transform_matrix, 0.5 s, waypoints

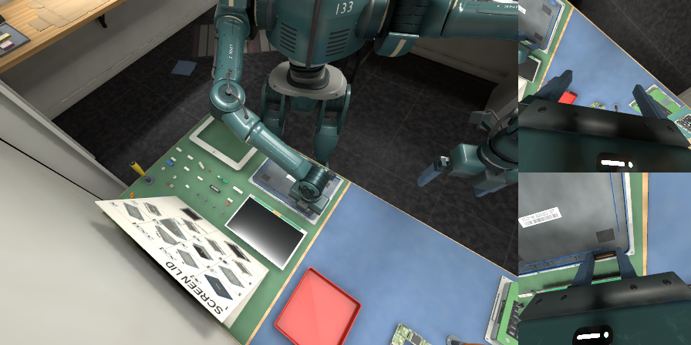R 461 73 35, -1 0 -100, 40 91 0, 39. L 437 369 292, 0 0 -100, 0 100 0, 110. Base. Camera 755 20 802, -45 -15 -88, -23 97 -4
right matrix: -0.914 0.405 -0.005 0.461 0.405 0.914 0.003 0.073 0.006 0.001 -1.000 0.035; gripper: 0.039
left matrix: -1.000 -0.001 0.000 0.437 -0.001 1.000 0.000 0.369 0.000 0.000 -1.000 0.292; gripper: 0.110
base: 0.000 0.000 0.000

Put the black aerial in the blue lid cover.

right matrix: -0.915 0.404 -0.001 0.462 0.404 0.915 0.006 0.075 0.003 0.005 -1.000 0.028; gripper: 0.029
left matrix: -1.000 -0.001 0.000 0.437 -0.001 1.000 0.000 0.368 0.000 0.000 -1.000 0.293
